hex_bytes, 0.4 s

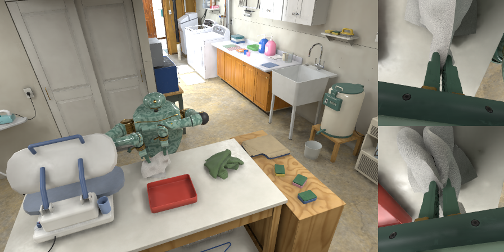R -368 1059 1340, 25 97 7, -24 -1 97, 7. L -253 1023 1369, -6 100 -1, -25 0 97, 5. Base. Camera 1162, -4 51 86, 100 8 0

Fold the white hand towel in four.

8EA7FB8AF8077D57FAF608C17FF8AE8057D97E8F62800800800
